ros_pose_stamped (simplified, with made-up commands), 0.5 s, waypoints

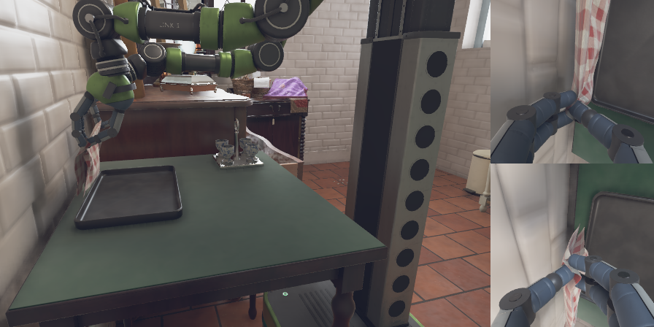R 715 -135 175, 38 30 -87, -88 -16 -44, 0, tips 0 -6 145, 12 4 147, -12 4 148. L 711 90 175, 50 0 -86, -86 0 -50, 0, tips 0 5 146, 12 -4 147, -12 -5 146. Base. Camera 567 803 320, -25 -92 -29, -96 26 0
right_pose: {position: {x: 0.7146, y: -0.1355, z: 0.1747}, orientation: {x: -0.758, y: 0.601, z: -0.057, w: 0.246}}
right_gripper: {position: 0.0000}
right_thumb: {thumb_x: 0.0000, thumb_y: -0.0057, thumb_z: 0.1455}
right_index: {index_x: 0.0115, index_y: 0.0045, index_z: 0.1470}
right_middle: {middle_x: -0.0115, middle_y: 0.0042, middle_z: 0.1482}
left_pose: {position: {x: 0.7113, y: 0.0898, z: 0.1747}, orientation: {x: -0.682, y: 0.683, z: -0.183, w: 0.186}}
left_gripper: {position: 0.0000}
left_thumb: {thumb_x: 0.0000, thumb_y: 0.0048, thumb_z: 0.1457}
left_index: {index_x: 0.0115, index_y: -0.0038, index_z: 0.1473}
left_middle: {middle_x: -0.0115, middle_y: -0.0046, middle_z: 0.1464}
base: {forward: 0.0000, left: 0.0000, turn_left: 0.000}

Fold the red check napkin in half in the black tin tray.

right_pose: {position: {x: 0.7201, y: -0.1366, z: 0.1737}, orientation: {x: -0.754, y: 0.603, z: -0.064, w: 0.252}}
right_thumb: {thumb_x: 0.0000, thumb_y: 0.0276, thumb_z: 0.1226}
right_index: {index_x: 0.0115, index_y: -0.0203, index_z: 0.1316}
right_middle: {middle_x: -0.0115, middle_y: -0.0258, middle_z: 0.1294}
left_pose: {position: {x: 0.7162, y: 0.0913, z: 0.1738}, orientation: {x: -0.682, y: 0.683, z: -0.183, w: 0.186}}
left_gripper: {position: 0.0009}
left_thumb: {thumb_x: 0.0000, thumb_y: -0.0292, thumb_z: 0.1210}
left_index: {index_x: 0.0115, index_y: 0.0249, index_z: 0.1303}
left_middle: {middle_x: -0.0115, middle_y: 0.0204, middle_z: 0.1315}
